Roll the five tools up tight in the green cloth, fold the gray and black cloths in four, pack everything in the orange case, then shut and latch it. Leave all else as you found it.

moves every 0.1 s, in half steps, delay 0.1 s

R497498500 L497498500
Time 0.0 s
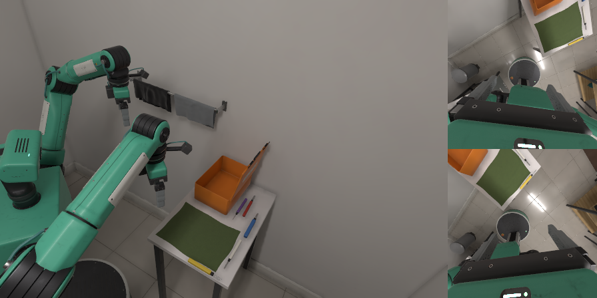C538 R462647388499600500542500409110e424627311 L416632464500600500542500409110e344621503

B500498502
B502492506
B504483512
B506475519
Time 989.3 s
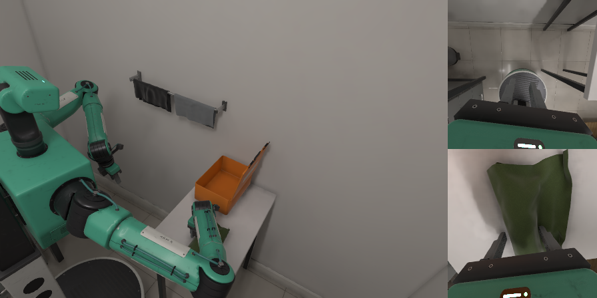C538 R497763422500600500587500451071e508674336 L391733479512598516580500439031e341657549

hold
hold
R497498500
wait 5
R499498499500500500496
hold
hold
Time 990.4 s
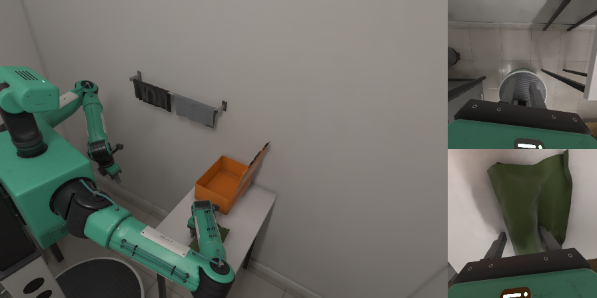C538 R497763422500600500587500451067e508674336 L391733479512598516580500439031e341657549

hold
R497498500500500500496
hold
R497498500500500500496
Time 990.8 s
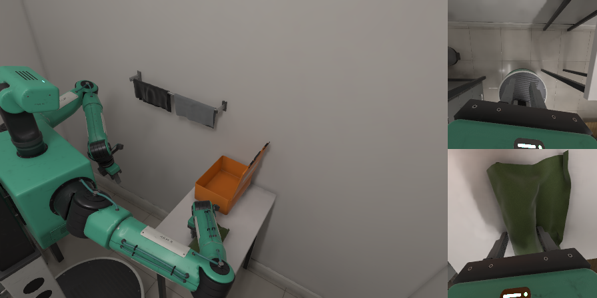C538 R497763422500600500587500451064e508674336 L391733479512598516580500439031e341657549

hold
R497498500500500500496
hold
R497498500500500500496
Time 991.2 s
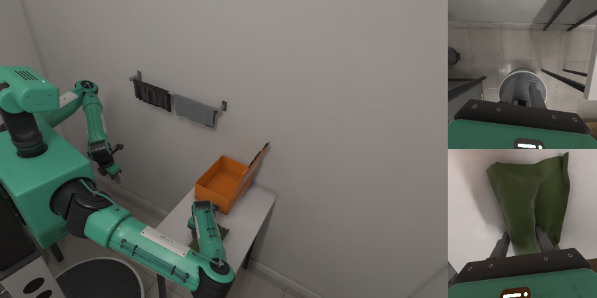C538 R497763422500600500587500451056e508674337 L391733479512598516580500439031e341657549

hold
R499498499500500500496
hold
R497498500500500500496
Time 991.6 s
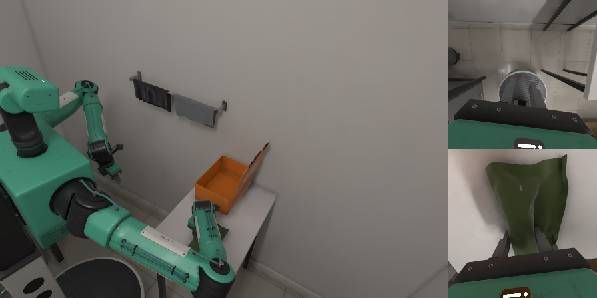C538 R497763422500600500587500451049e508674337 L391733479512598516580500439031e341657549

hold
R497498500500500500496
hold
hold
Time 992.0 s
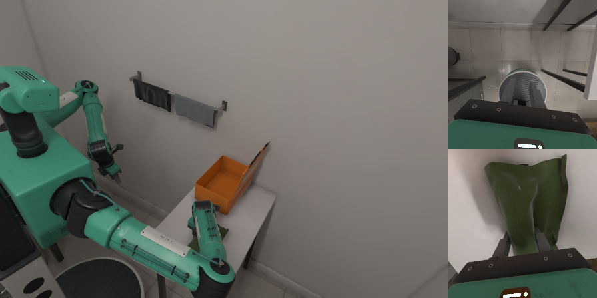C538 R497763422500600500587500451048e508674337 L391733479512598516580500439031e341657549

hold
hold
hold
hold
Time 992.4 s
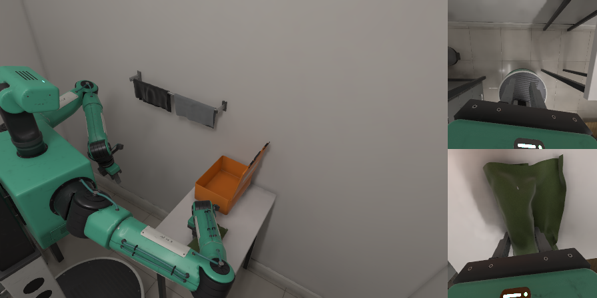C538 R497763422500600500587500451049e508674337 L391733479512598516580500439031e341657549

hold
hold
hold
R497494500
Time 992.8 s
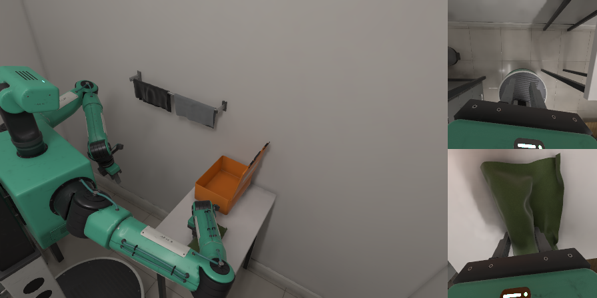C538 R497763422500600500587500451049e508674337 L391733479512598516580500439031e341657549

R496474502
R494452503
R494442503
R493442504
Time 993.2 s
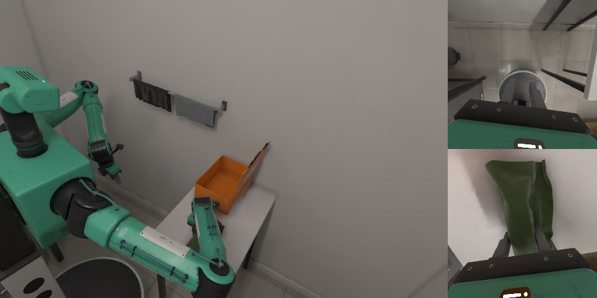C538 R497756423500600500587500451048e508672336 L391733479512598516580500439031e341657549

R488438513
R482430522
R481428526
R479430527
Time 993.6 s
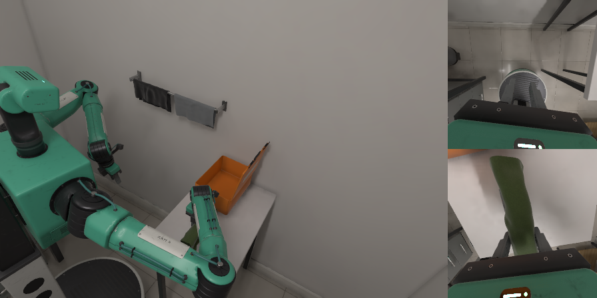C538 R494742426500600500587500451049e508670336 L391733479512598516580500439031e341657549

R479430527
R481430529501500499500
R480434541e517488549
R479438554
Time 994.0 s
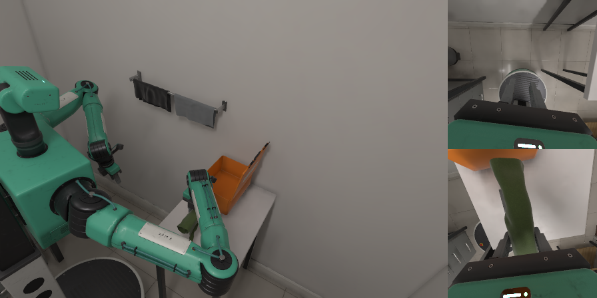C538 R490728433500600500587500450048e510668341 L391733479512598517580500440031e341657549

R479442560
R482446563
R499464571
R517482577
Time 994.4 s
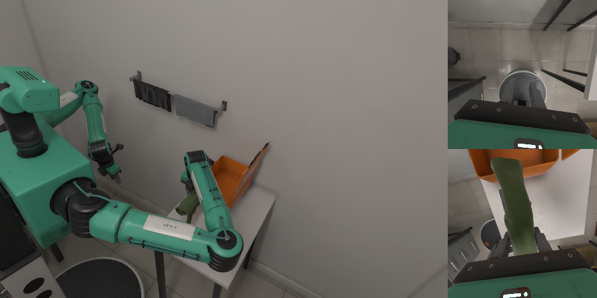C538 R487716446500600500587500451049e514666356 L391733479512598516580500440031e341657549

R527492581
R529492583e503500578
R527492581e500492578
R527492581
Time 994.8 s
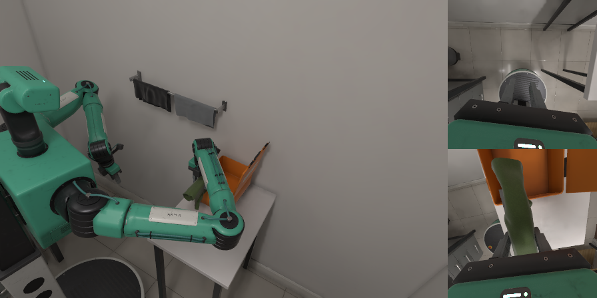C538 R493715465500600500587500450048e516667373 L391733479512598517580500439031e341657549

R529496580501500501500
R531500580
R533502578503500500500
R533502578504500501500
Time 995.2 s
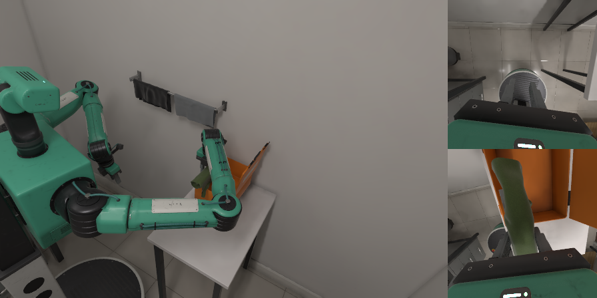C538 R500715483499600500587501450049e514666389 L391733479512598517580500439031e341657549

R533502578503500503500
R531504574503500503500e480496570
R524518556504500501500
R514534535504500504500
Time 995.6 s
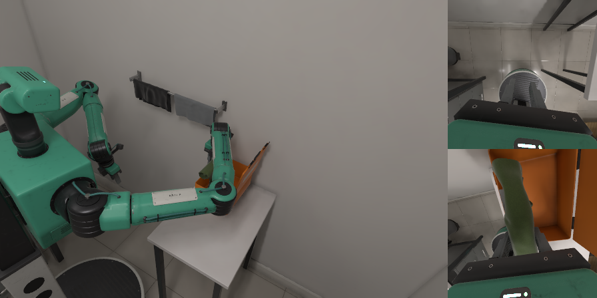C538 R508716499496600502587504451048e511667404 L391733480512598516580500439031e341657549

R509544522504500504500
R506546520504500504500
R503560511504500507500
R502572504506500508500
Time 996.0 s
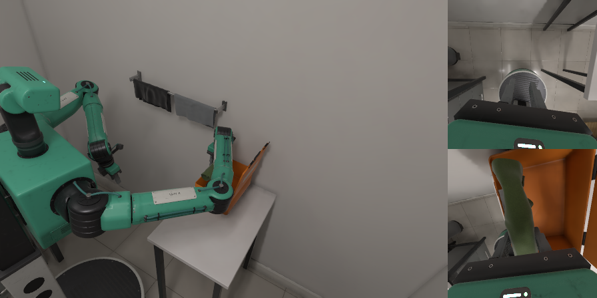C538 R509726505492600504587509451048e509671409 L391733479513598516580500439031e341657549

R500578500507500510500
R499572499506500508500
R500556497e492526503
R501538496e495510509
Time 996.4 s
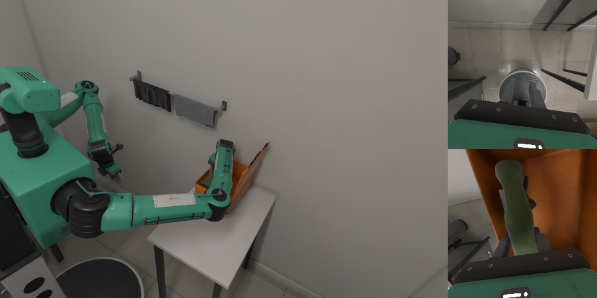C538 R510743505485599508586517451048e507681408 L391733479512598516580500439031e341657549

R500528497e494510506
R504526496500500497500
R515522490496500493500
R524518484494500489500
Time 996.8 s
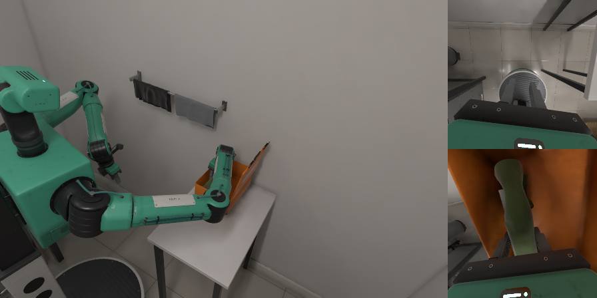C538 R511750504487599508586515451049e506683409 L391733479513598516580500439031e341657549

R527516484493500487500
R528514482493502487500
R528512482494502489500
R528510482494500486500
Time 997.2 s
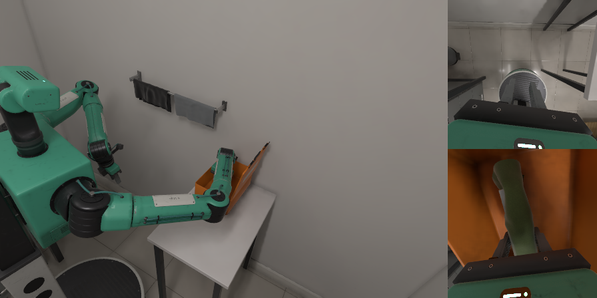C538 R517754501496600502587505450048e506684409 L391733479513598516580500439031e341657549

R527508484494500486500
R527506484494500489500
R522506485494500492500
R515504490496500493500
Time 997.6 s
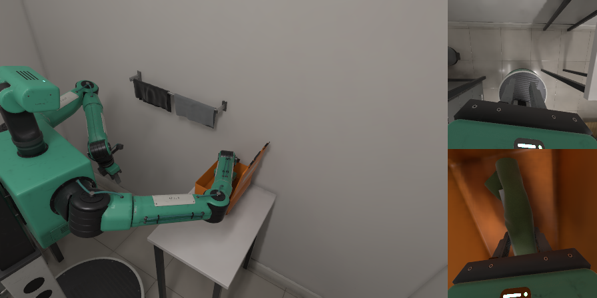C538 R524757498504600498587495450048e506683409 L391733479513598516580500439031e341657549

R511504491497500492500
R511504491497500494500
R507502493497500497500
hold
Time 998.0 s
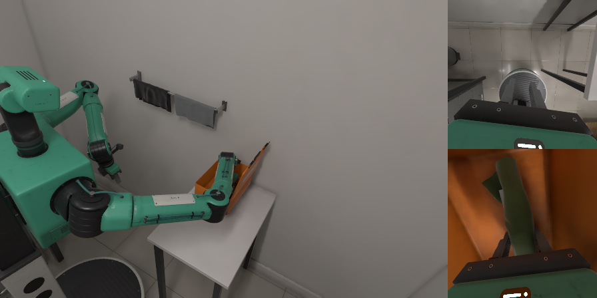C538 R527759496509600495586490451048e506683409 L391733479513598516580500439031e341657549

hold
hold
hold
hold
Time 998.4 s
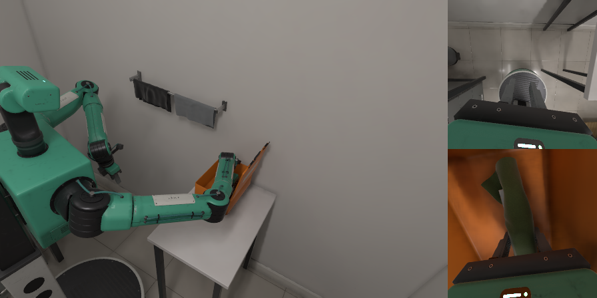C538 R527759496509599495586490451048e506683409 L391733479513598516580500439031e341657549

hold
hold
hold
R499500499
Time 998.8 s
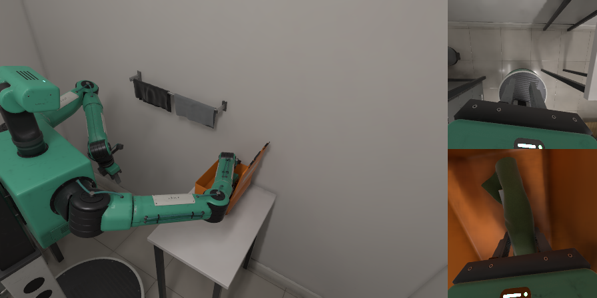C538 R527759496509599495586490451049e506683409 L391733479512598516580500439031e341657549

R499496499
hold
hold
hold
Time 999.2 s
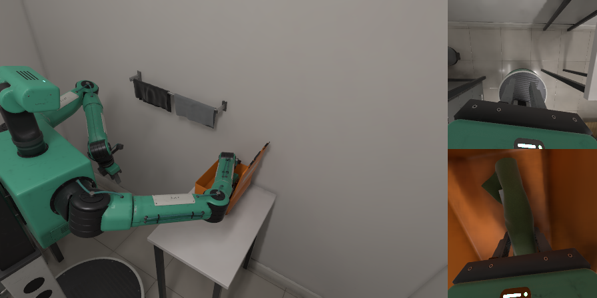C538 R527759496509599495586490451048e506683409 L391733479512598516580500439031e341657549

hold
hold
hold
hold
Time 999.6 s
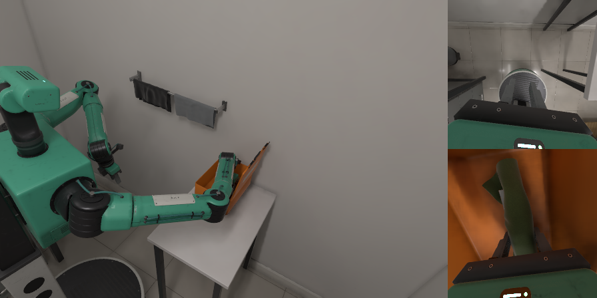C538 R527759496509599495586490451048e506683409 L391733479512598516580500439031e341657549

hold
hold
hold
hold
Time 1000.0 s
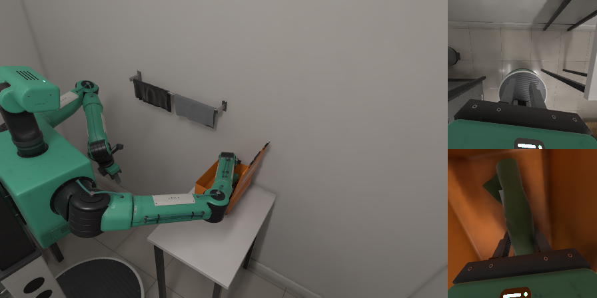C538 R527759496509599495586490451048e506683409 L391733479512598516580500439031e341657549

hold
hold
hold
hold
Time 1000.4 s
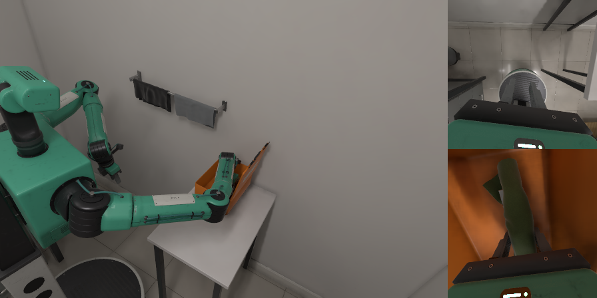C538 R527759496509599495586490451048e506683409 L391733479512598516580500439031e341657549

hold
hold
hold
hold
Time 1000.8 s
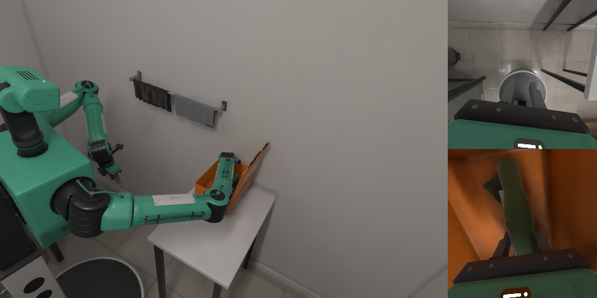C538 R527759496509599495586490451048e506683409 L391733479512598516580500439031e341657549

hold
hold
hold
hold
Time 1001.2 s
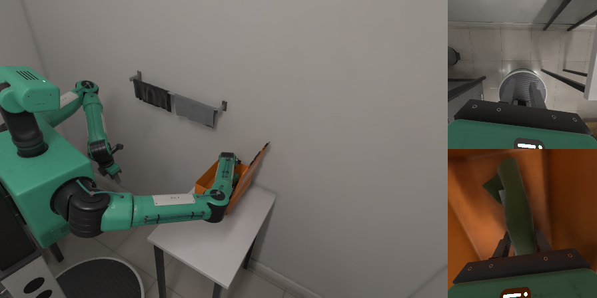C538 R527759496509599495586490451048e506683409 L391733479512598516580500439031e341657549

hold
hold
R497496500500500500496
hold
hold
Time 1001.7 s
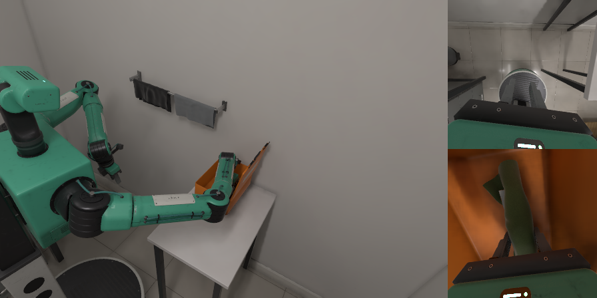C538 R527759496509599495586490451048e506683409 L391733479512598516580500439031e341657549

hold
hold
hold
hold
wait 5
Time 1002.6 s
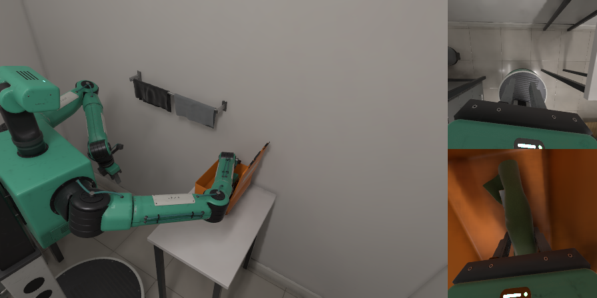C538 R527759496509599495586490451047e506683409 L391733479512598516580500439031e341657549

hold
hold
hold
hold
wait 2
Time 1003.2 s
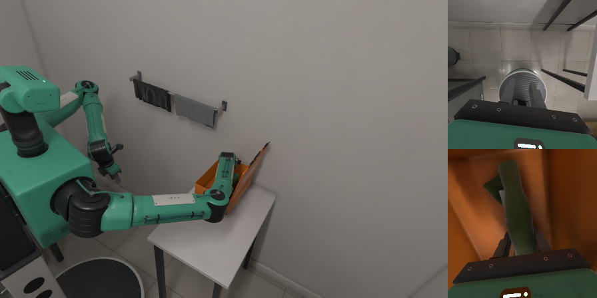C538 R527759496509599495586490451047e506683409 L391733479512598516580500439031e341657549

hold
hold
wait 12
R497500497
R497502497501500501500
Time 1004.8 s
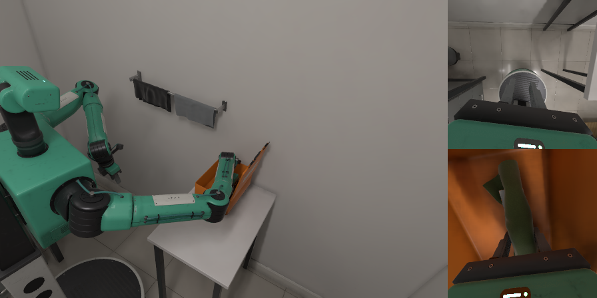C538 R527759496509599495586490451047e506683409 L391733479512598516580500439031e341657549

R500504497503500503500
R500504497
R499504499501500501500
R499504499503498503500
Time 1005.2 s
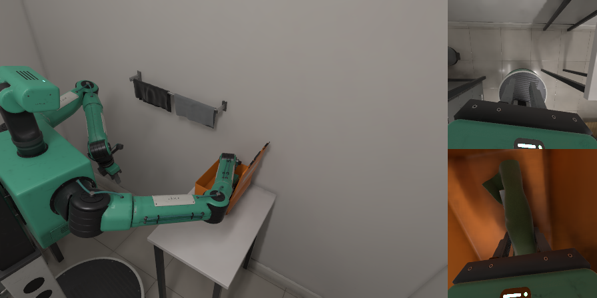C538 R527760496507600496586492450047e506684408 L391733479513598516580500439031e341657549

hold
hold
hold
hold
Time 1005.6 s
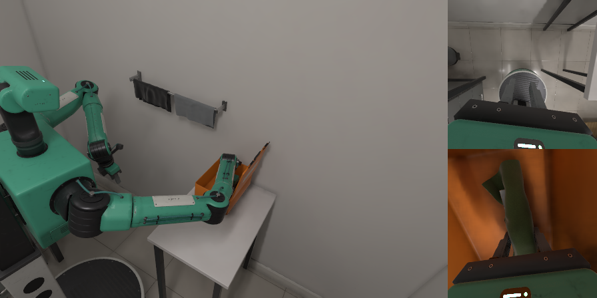C538 R527760496506600497587493451047e506685408 L391733479513598516580500439031e341657549

hold
hold
hold
hold
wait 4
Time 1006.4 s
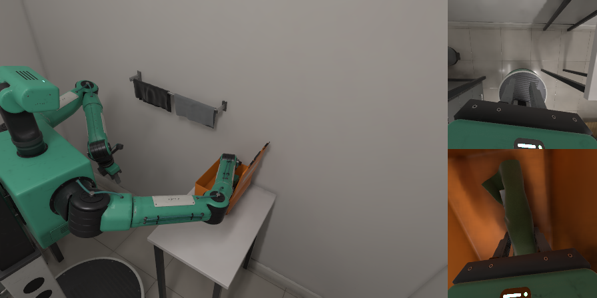C538 R527760496506600497587493451047e506685408 L391733479513598516580500439031e341657549

hold
hold
hold
hold
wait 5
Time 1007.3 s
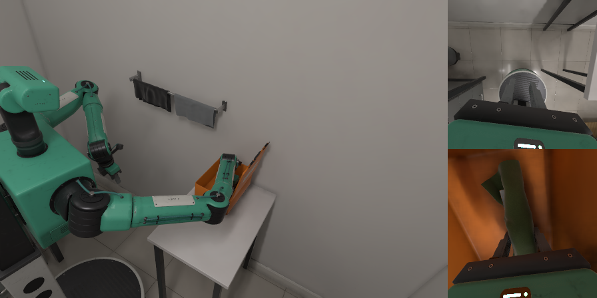C538 R527760496506600497587493451047e506685408 L391733479513598516580500439031e341657549

hold
hold
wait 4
R499498499
hold
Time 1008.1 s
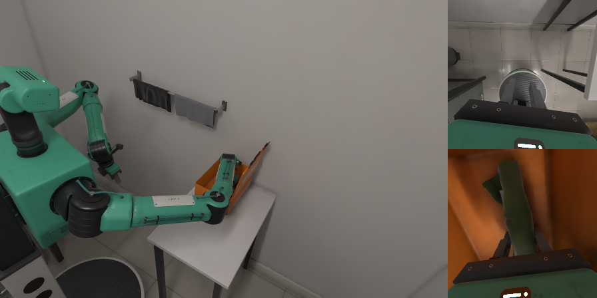C538 R527760496506600497587493451047e506685408 L391733479513598516580500439031e341657549

hold
hold
R499496499
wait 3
R496500499
R496502499500502500510
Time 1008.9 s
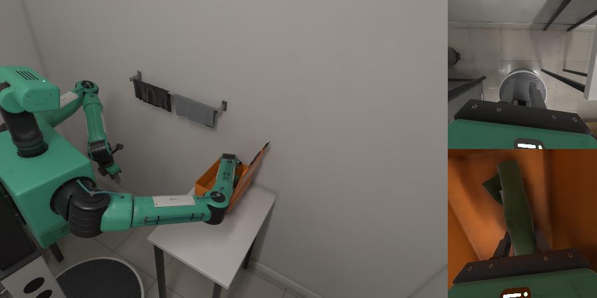C538 R527760496506600497587493451047e506684408 L391733479512598516580500439031e341657549

R496502499500502500504
R499502499500500500505
R499498499
hold
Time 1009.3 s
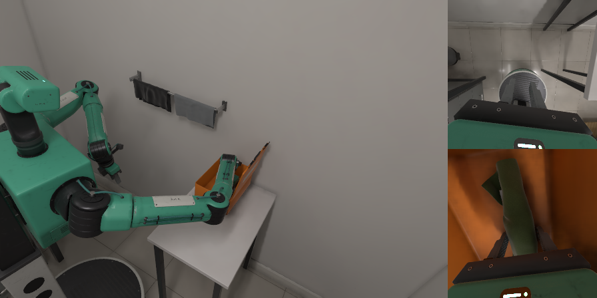C538 R527761496506600497587493451062e506685408 L391733479513598516580500439031e341657549

R499488499
R499482499501500501500
R497480500
R497478500501500501503
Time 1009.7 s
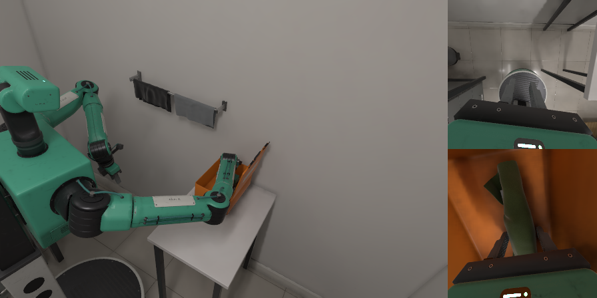C538 R527759496505600498587494451062e507684407 L391733479513598516580500439031e341657549

R496472499500500503500
R496468499
R496466499501500501500
R493462499501500501496
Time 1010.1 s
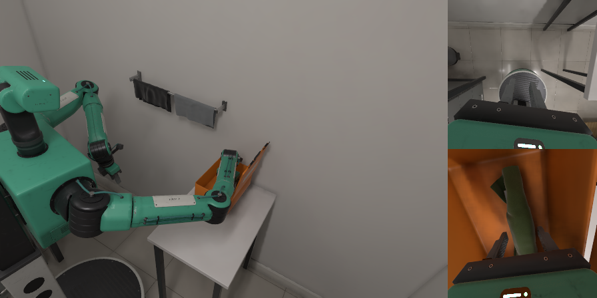C538 R526753496504600498587496451065e507682407 L391733479512598516580500439031e341657549

R487454502501500501500
R480448503502500504496
R477448500
R479446502501500501496e504476501
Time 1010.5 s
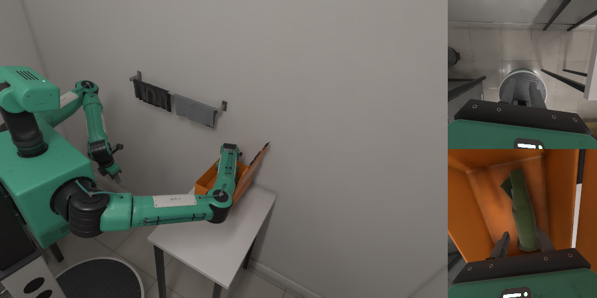C538 R524743496502600499587498451057e509679405 L391733479512598516580500439031e341657549

R479444502501500501500e504472501
R480450500500500503497
R489470500500500503500
R494488500
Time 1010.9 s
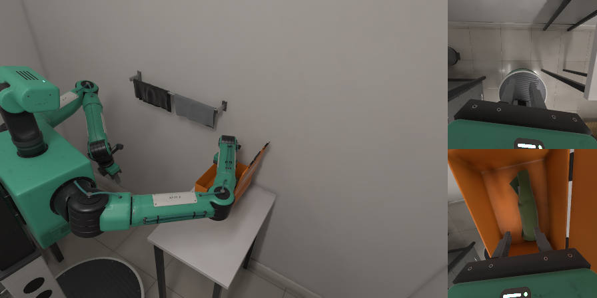C538 R520732497501600500587499450050e510674404 L391733479513598516580500439031e341657549

hold
hold
R486480497503492497500 L505478515500488497500
R473462496504484496497 L511458532501476496500
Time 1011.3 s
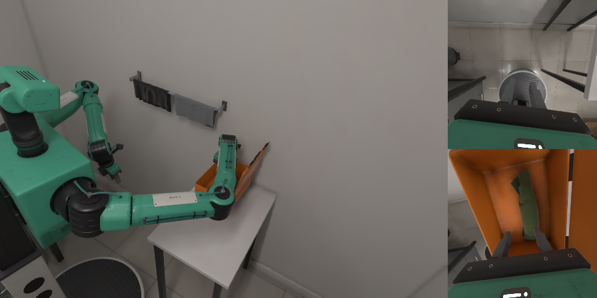C538 R519731497500600500587500451050e510673404 L391733480512598516580500440031e341657549

R469456495504482496500 L514452538501474496500
R470458494504482498500 L514452538501474496503
R470458494504482498500 L515452539501472493500
R472458495504482496500 L515454539501472493503
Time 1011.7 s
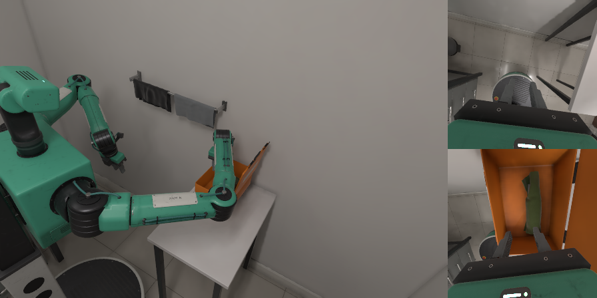C538 R513722496502600504593499464047e511670401 L394722489512597520591497458034e334650550

R470458496504480496500 L514454538501474496500
R470456496504480496500 L515450539501474496500
R469448501504476496500e501474501 L519446541501472493500
R469442506504472493500 L524444542501470490504e477470498
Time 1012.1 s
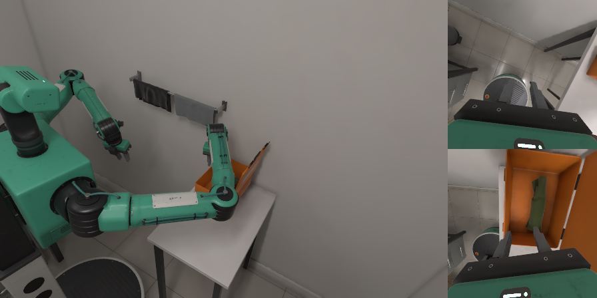C538 R507713496505600508598497479047e512667399 L398712498512597523597493478035e328645550

R469438512504470493500 L525442540500470489500e483472495
R469438512504468493500 L525442540498470490500e482474496
R471438511504468490500 L524440542498470490500
R469438509504470490500 L524440542500470492504
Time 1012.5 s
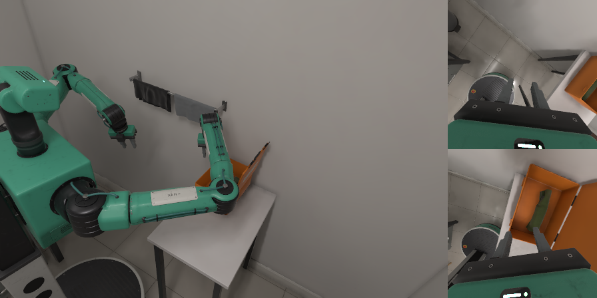C538 R501700498508599513600491502047e512660400 L404699507514596525599485501039e323638549

R468438511504470493500 L525440540501470490500
R469440512504468493500 L525442540500470489500
R469438512505468491500 L525440540500470489500
R472438512504470490500 L524442542500470492500
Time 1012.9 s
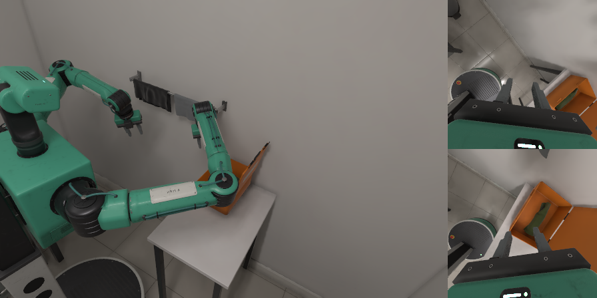C538 R494686501511598519595485525047e511655403 L409686517515595527595478524043e321634548

R479438516503472491500 L526442542500472492500
R486442523503474491500 L529442542500474489503
R489444526503474489500e486466526 L531442543500474489500e510478493
R489442526503474489500 L531442543500474489500e513476493
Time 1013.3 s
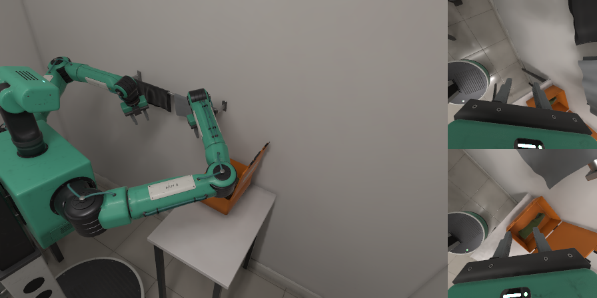C538 R490673506513596524587477545047e509649407 L415673526516594530585472544046e322629547

R491440524503474489500 L529442542500476489500e515480493
R488442524503474489500 L529442542500476489500
R489444526503476489500 L531444543500476489500
R489442526503476489500 L531442543500474489500
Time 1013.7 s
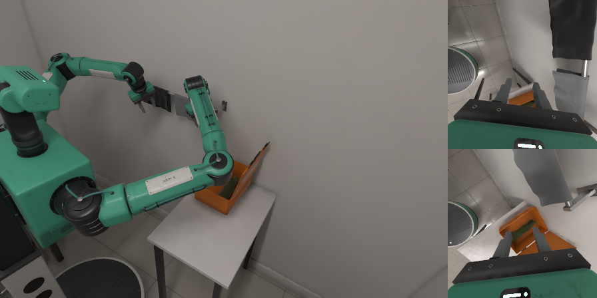C538 R488661512516595528574469560047e506641412 L422661536518593532573466559046e324624545

R491442524503474489500 L529442542501474490500
R491446524503476489500 L528444540500476492500
R498460526503482491500 L525460538500482492500
R505476530501486493500 L523476533501488493500
